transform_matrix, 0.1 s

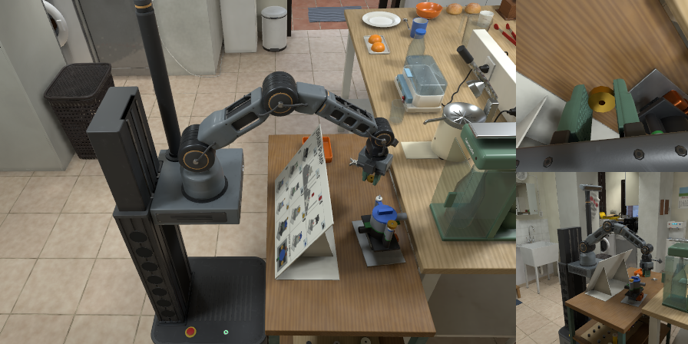R 619 19 996, 1 -1 -100, 82 -57 1, 27. Base. Camera 301 -969 1964, -4 72 -69, 100 2 -4
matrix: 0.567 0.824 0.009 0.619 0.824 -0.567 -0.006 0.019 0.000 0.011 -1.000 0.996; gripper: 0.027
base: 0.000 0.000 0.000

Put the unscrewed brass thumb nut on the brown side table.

matrix: 0.883 0.469 0.010 0.620 0.469 -0.883 0.001 0.061 0.010 0.004 -1.000 0.963; gripper: 0.017
